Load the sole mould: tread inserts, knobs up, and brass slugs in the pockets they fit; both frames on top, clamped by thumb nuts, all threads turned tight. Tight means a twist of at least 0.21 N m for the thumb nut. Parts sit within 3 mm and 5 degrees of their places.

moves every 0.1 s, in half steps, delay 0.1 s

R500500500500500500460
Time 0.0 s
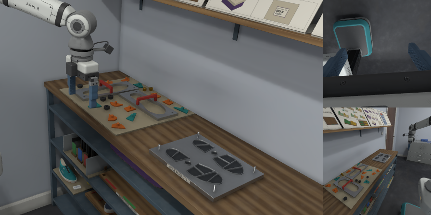C525 R450616505500600500567500426110e360540517

R500512507500500500460
R502532518500502500460
R504558540500504500460
R507580562502506501460
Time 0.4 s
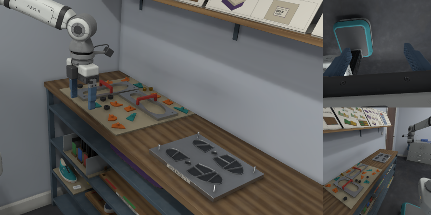C525 R450620507500600500566500425090e360540518

R509586583502508501460
R510582599500508500460
R511572609501508498461
R510562616501508498500
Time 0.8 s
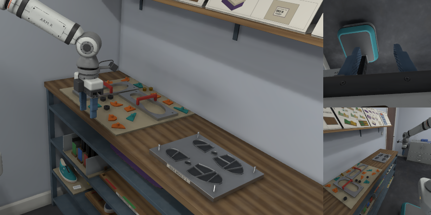C525 R452637525500600500562500422054e366541520

R512552620500510500500
R512544624500510500500
R512538627501508498500
R514532628503508500500
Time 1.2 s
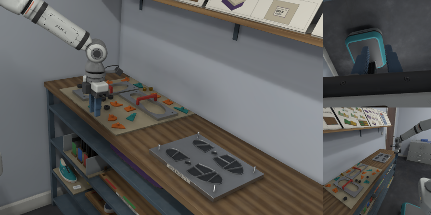C525 R454648549500600499557499418028e374544527

R514526631503508500500
R514522631502510501500
R513516633500510500500
R513512633501508498500
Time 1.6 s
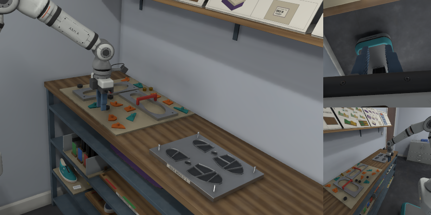C525 R456653575500600499552500415028e382548538

R515510634501508498500
R516508632503508500500
R515506629502508501500
R513504625503508500500
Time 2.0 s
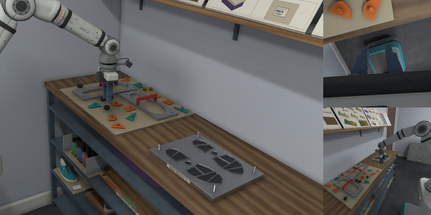C525 R458655602500600500547500412028e389556552

R512502607501508498500
R509500580
R506498546
R503498520
